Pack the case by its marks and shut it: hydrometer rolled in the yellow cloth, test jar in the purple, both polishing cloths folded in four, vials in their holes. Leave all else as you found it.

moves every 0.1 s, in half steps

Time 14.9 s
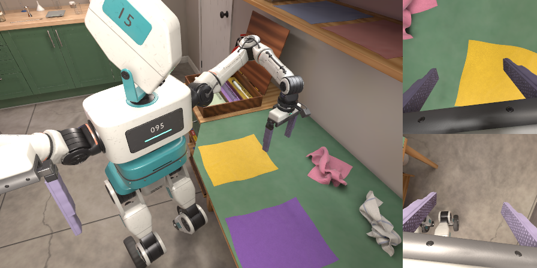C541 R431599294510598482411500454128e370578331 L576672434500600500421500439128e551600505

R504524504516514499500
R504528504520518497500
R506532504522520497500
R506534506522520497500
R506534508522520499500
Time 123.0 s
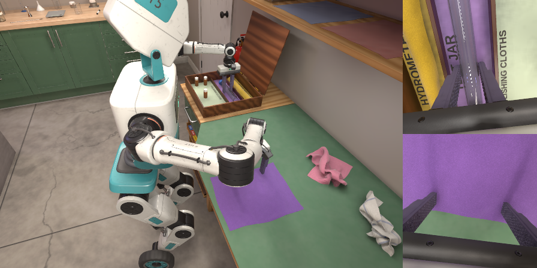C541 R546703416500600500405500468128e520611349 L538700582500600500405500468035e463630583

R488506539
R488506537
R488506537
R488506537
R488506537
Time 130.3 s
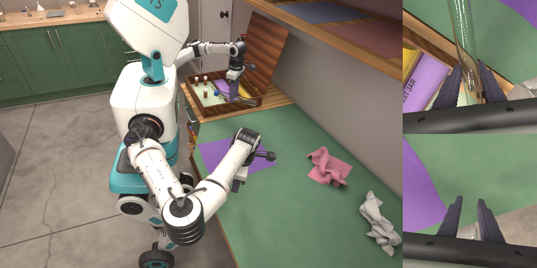C541 R530686388496599513476512404030e490618318 L540675518500600501455501411035e490629573

R499498468502488500500 L496508420500474500500e548498466
R499498484500492500500 L496510420498474500500e545488468
R500502494 L496512422498474500500e542486464
L496510422498474500500e546494458
L496510420498474500500e546500454
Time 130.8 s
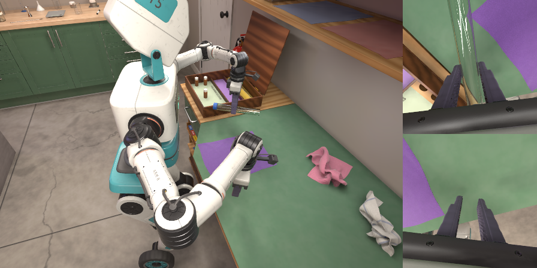C541 R529685385495599513480512403030e486618316 L539678497500600501478500403035e503627562

L498512420500474500500
L498510420500474498500
L496510420498474498500
L496510422498474500500
L496510422500476500500
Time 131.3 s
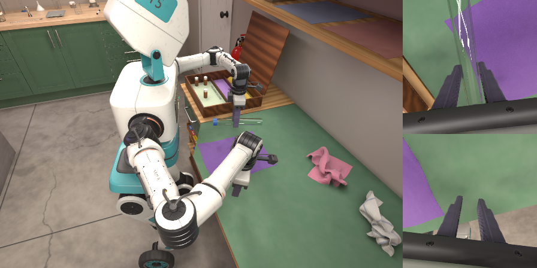C541 R529685385495599513480512403030e486618316 L538681475500600501502501400035e516628547

L496510420500476500500
L496510420498474500500
L496512422498474500500
L499516426498476498500e521502433
L499522428500478498500e517500437
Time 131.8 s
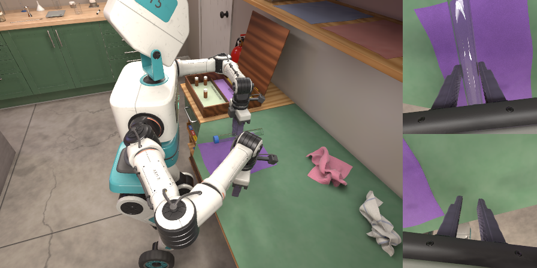C541 R529685385495599513480512403030e486618316 L538684455500600501524501403035e524628528

L499534432498482500500
L501544438498488500500
L500548454498492498500
L499546470500496498500
L501538484500498500500
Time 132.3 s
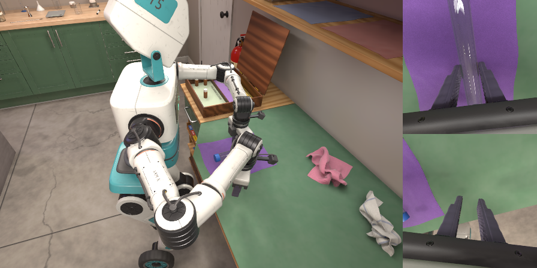C541 R529685385495599513480512403030e486619316 L537697440500600501535501406035e526633514

L502528494
L500516500
hold
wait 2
L500502500
L500506502498500500500
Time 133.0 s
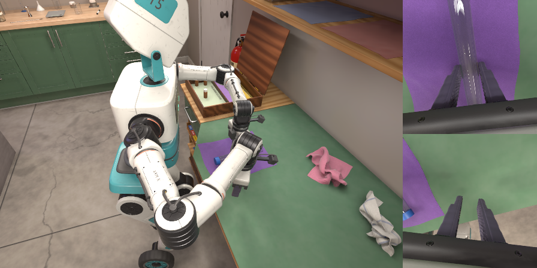C541 R529685385495599513480512403030e486619316 L538700440500600501535501406035e526636514

L500510502
hold
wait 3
L500502500500500500506
hold
hold
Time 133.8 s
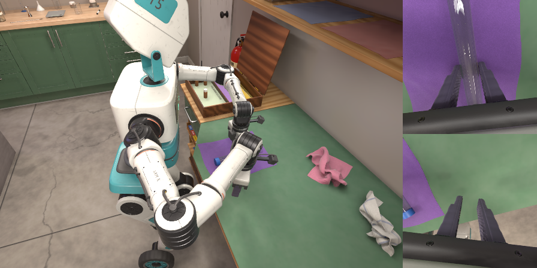C541 R529685385495599513480512403030e486619316 L538702440500600500535500406035e526637515

hold
hold
hold
L500500498500500500507
hold
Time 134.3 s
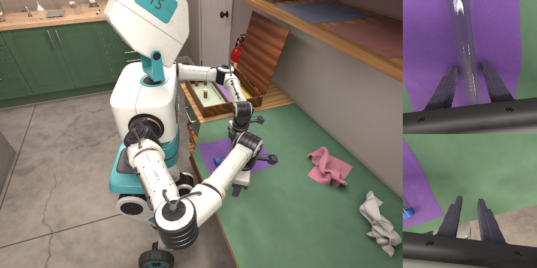C541 R529685385495599513480512403030e486619316 L538702440500600500535500406048e526637514

L500500500
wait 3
L500496500
L502484500
L502472500
L502458500
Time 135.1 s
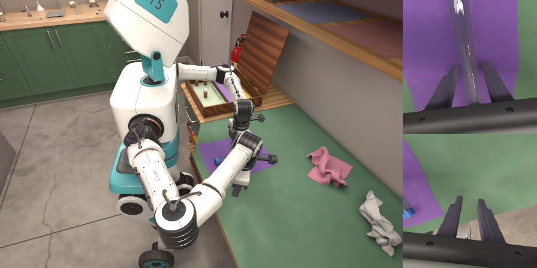C541 R529685385495599513480512403030e486619316 L538698440500600500535500406048e526635514

L504450500500500498497
L518456499
L532470497502500498500
L550484494502500498496e501482484
R500500502 L562498493502500496500e501486480
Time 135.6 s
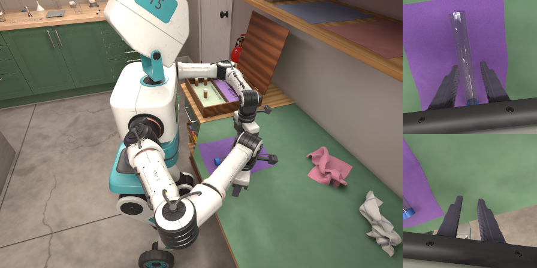C541 R529685385495599513480512403030e486618316 L545689439501600500535500406041e526629512

R493504512498494498500 L568504493502502496497e501488476
R485508525496486498500 L568504493502502496500e501496470
R480508537496480496500 L568502491502500494497e500494466
R474510545496476496500 L566504491502500494500
R470514549494474496500 L568504491500502494497
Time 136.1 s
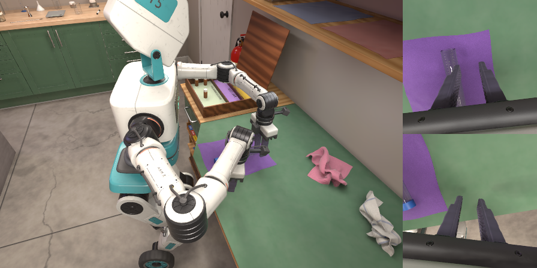C541 R525687392496600509495509401030e492617320 L563690437505600502534501406035e527627503

R468514554494472496500 L566504491500500494500
R469514556494470496500 L556514493502500494497
R469514556494468496500 L542526494
R471516555496468494500 L526536497
R472518551496472496500e553490554 L510540500
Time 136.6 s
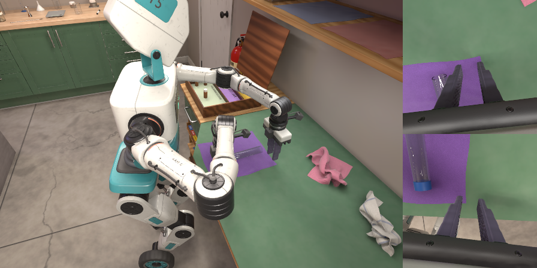C541 R517691406499600502521503402030e508614332 L576694436508600503534500406029e525629493

R478528537496480498500e542498544 L502534500
R487536523498490498500e527510527 L500526500
R494538510500496500500 L500514498
R498530502
R500518500
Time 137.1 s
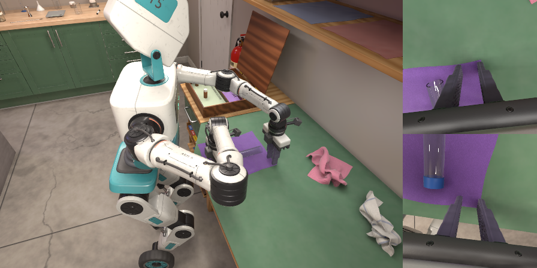C541 R513700413500600499533499406030e515617340 L577701436508600503534500406029e525632493

hold
hold
hold
R500502500 L500504502
R498508504 L500512502
R498512504 L500516502
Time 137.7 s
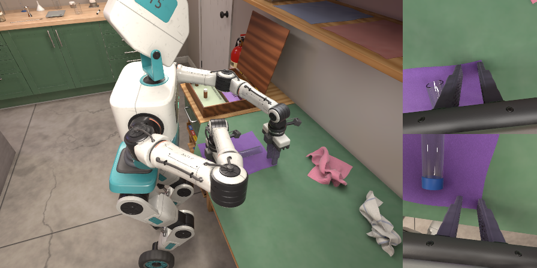C541 R513702413500600500533500406030e515618340 L577702436508600503534500406029e525633494

R500508502 L500512502
R500506500 L500512502500500500497
R500506500500500500497 L500510502
hold
L500508502500500500508
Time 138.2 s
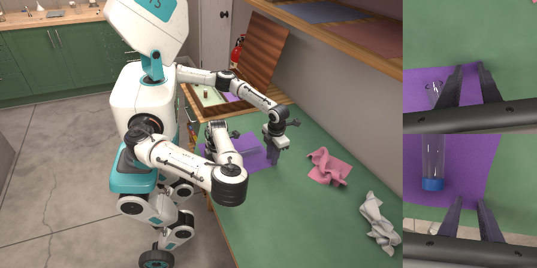C541 R513703413501600500533500406030e516618340 L577702436509600503534499406028e525633494

R500506500500500500494 L500508502500500500504
hold
hold
hold
hold
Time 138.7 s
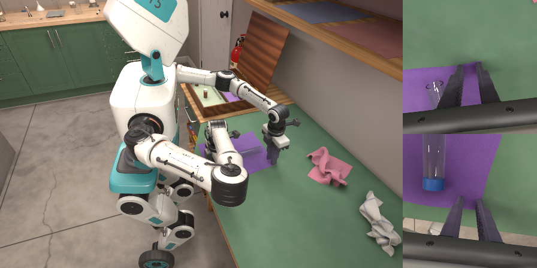C541 R513703414501600500533500406024e516618340 L576702436509600502534499406024e525634494

R500504498 L502508500500500500490
R500504500500500500496 L500508500500500500495
L500506502
R500506502500500500491
R498506502 L500508504
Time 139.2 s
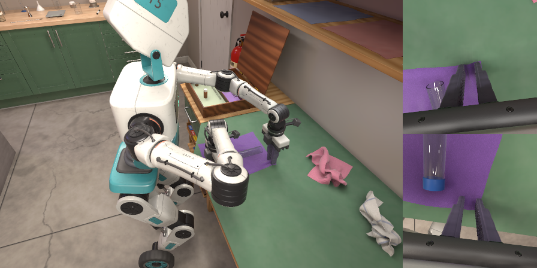C541 R513703414501600500533500406016e516618341 L577702436509600502534499406019e525634495

R498506502500500500490 L498508506502500500492
R498506502
R498506502500500502497 L498508506502500500491
R498504502 L498508508
R498504502500500500497 L498508508500500502497
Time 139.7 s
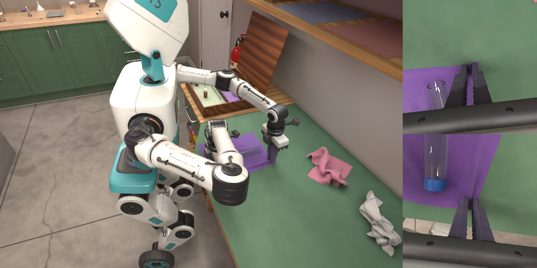C541 R513703414500600500533500406003e516618341 L576702437509600502533499406007e526634496

R498506504 L498510508
R498506506500500500495
L498508508
R498506506
R496506506 L498510510
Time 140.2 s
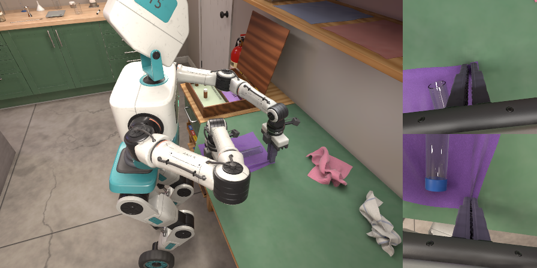C541 R512703415501600499533499406002e517618342 L576702437509600502533499406007e526634496

R496506506
L498508510
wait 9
L500500500500500500500
hold
hold
hold
L500502502500500500497
L500506504502500500500
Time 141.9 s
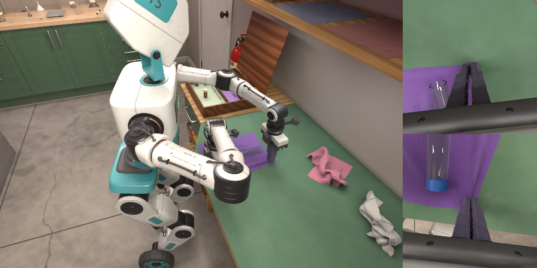C541 R512703415501600499533499406002e517618343 L576702437509600501533498406007e526634497

L500508506
hold
L500508506
hold
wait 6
R498502506 L500504508504498502500
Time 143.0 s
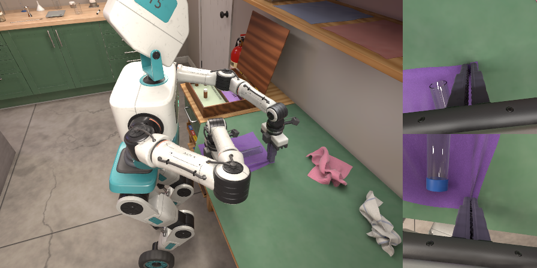C541 R512703415501600500533499406002e517618343 L576702438509600501533498406006e526634497

R498498508502500502500 L502500510
R500492506500500504500 L502494508
R500490504 L502492506502500500500
R500494502 L502494502
hold
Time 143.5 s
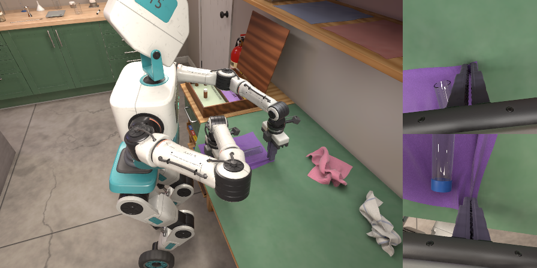C541 R512701417499600500533500406002e518617343 L576701439508600504534501406006e526633497

hold
hold
R498488506496498500500 L498488506494500498500
R496476510490498498500 L495476512488500497500
R497472514486500497500 L495470516486502495500
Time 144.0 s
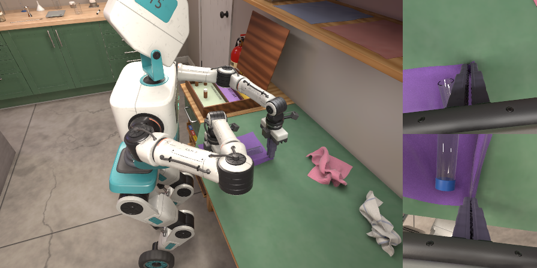C541 R512698418500600495534495406002e520615347 L576698441510599498534495406006e526633502

R495474514484500499500 L495472514486502495500
R495480516484498499500 L493478516486502497500
R493486520484498499500 L491486520484502497500
R493488522484500499500 L493488522484502497500
R493488522484500499500 L493490524486502497500
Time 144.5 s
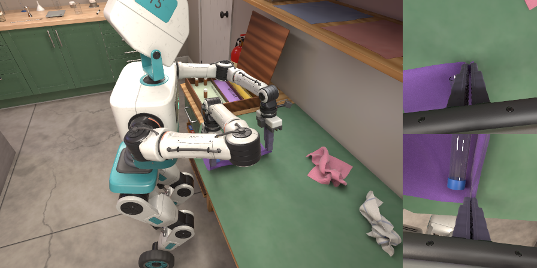C541 R510693423502598480534480408002e526610364 L574692446515598484531480407006e525634519

R493492522484498499500 L491492524486500495500
R491496524482498499500 L491498524484500495500
R491498524482500499500 L493500524482502495500e479512563
R493500524482500497500 L493500524482502495500
R493502522482498499500 L491504522484502495500
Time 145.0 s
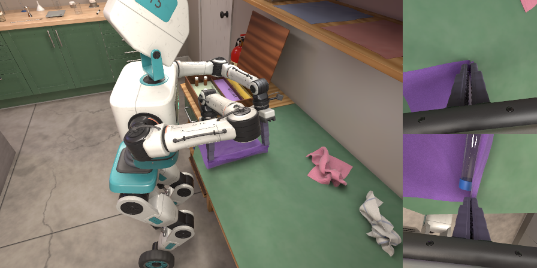C541 R508692429503594465535466413002e529608385 L572691452519593470529465411006e520637537

R491506522482498499500 L493506522484502495500
R491508522482498499500 L493506522482502495500
R493508520482498497500 L493508522482502495500
R495508518486498497500 L495510518486502495500
R495512514488498495500 L495514512488502497500
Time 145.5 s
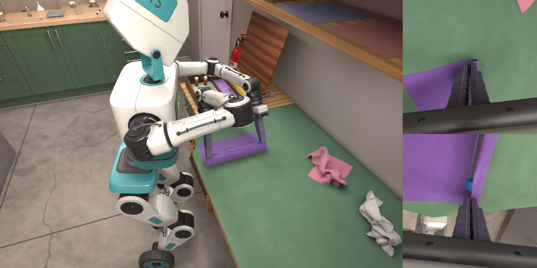C541 R506694435506586449535450421002e528610403 L570694458524586454525449418006e511643550

R497514512488498495500 L497514512488500497500
R497514512488498497500 L497512512488500497500
L498508508492500498500
R500502502
hold
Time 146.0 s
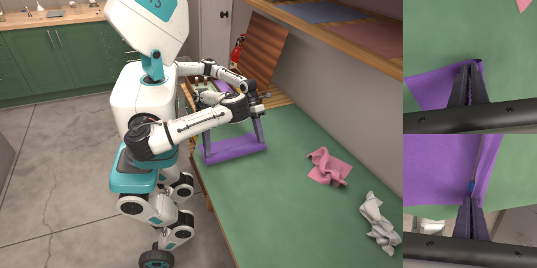C541 R505696437509582443535444425002e526612411 L569696460525582448524443422005e506647555

hold
R498506502498500500500 L500506504500500498500
R498510504496500502500 L500510506
R498510504496500502500 L500512506
R498510504496500502500 L500512506500502500500
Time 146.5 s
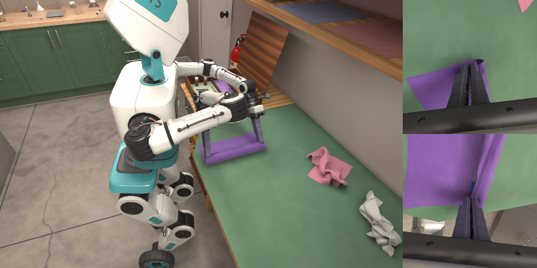C541 R505697438509581441535443426002e526614413 L569697461526581447523442422005e505648556

R498512504496500504500 L500512506
R498512504 L500512506498500498500
hold
L502506502
hold
hold
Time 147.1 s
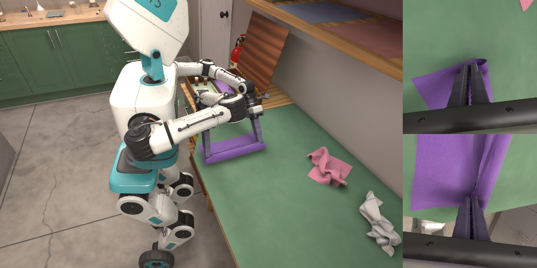C541 R505699439508580440536442427002e525616415 L568699462526580446522441422005e504649557

R500504496498502502514 L504504498502498502513
hold
R500502496 L504504498
R500502496500500502500
L504502498
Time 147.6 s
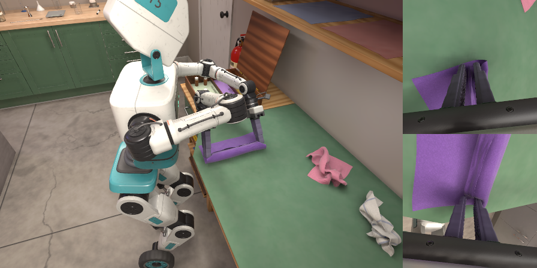C541 R505699439506579440536442427016e525616415 L569699462525581447523442422018e504649557

R498496498 L502496500
R490488500502502506500 L506492506502500500500
R486478501507502514500 L513490511
R488470495511504518500e512482455 L517482515
R493464488515508517508 L517476521502500502503
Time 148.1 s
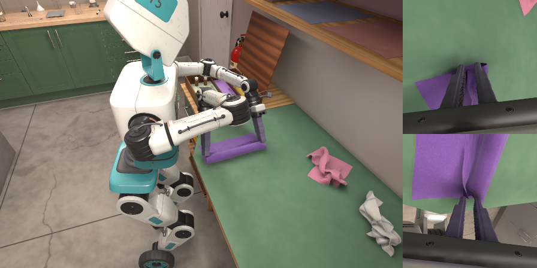C541 R502695438498582443540449424016e527614410 L571697464525581448523442422018e505647556

R505468484521512511500 L507474524
R515474481524516505514 L497472520502500500507
R521474479526518503500 L489472521502500500500
R525472479528516503514 L487472521502500502505
R529474479528516501500 L485470521
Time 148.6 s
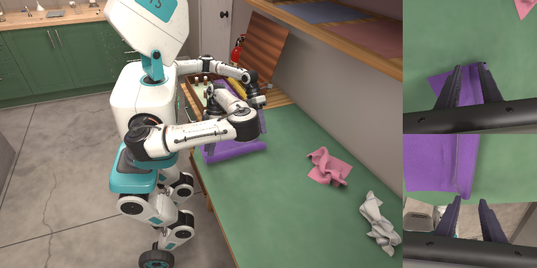C541 R506686433487593466531471409035e530609384 L570689470524583449523444420030e504643560

R531478481526518501506 L483468521502502502504
R529484487524520505500 L479470523
R528490493520522509507 L479472523502500502504e485476521
R520494497515524511500 L475474521502500502500e485478519
R514498499513526515507 L473476519
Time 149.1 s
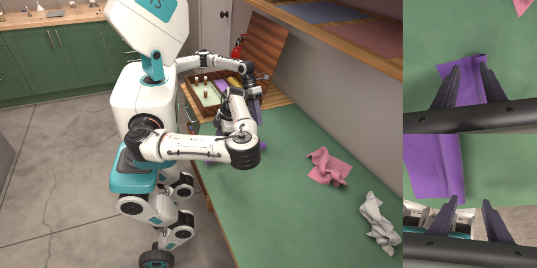C541 R514682430477597490512493401048e526612362 L565681476523584451524446419038e500638565

R512498501511526516500 L469480519502502502500
R512498503511526516506 L467480520504500502504
R512498505513526515500 L465484518502500504500
R514500503513526515507 L463486516502500504500
R516502505511526518500 L463488516
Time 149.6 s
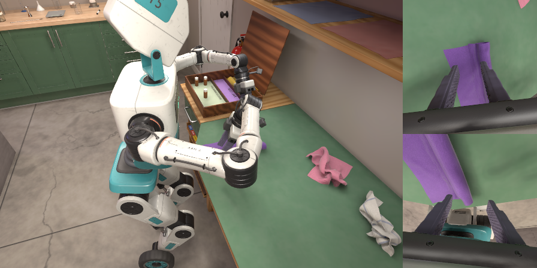C541 R517682431462592509487504401068e523618353 L555676481522585452525448418042e494636570

R516502505511526518507e489514476 L461488516502500502505
R518502507511526516500e487514473 L459490516502502504500
R518502507513528515506 L461488516502500504500
R518502507513526515500 L461488516502500504500
R518500507511526516507 L459490516504500504504
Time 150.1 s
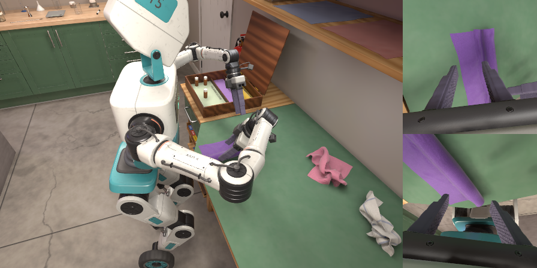C541 R522682433452583529462511408081e520624346 L544672486520587454526450417047e487633574

R518500507511526516500 L459490514
R518500507513526515507 L461490514502500502500
R520500507513528515500 L461490516502502504500
R520502507511526516506 L459488516502502504504
R520500507511526516500 L459488516502500502500
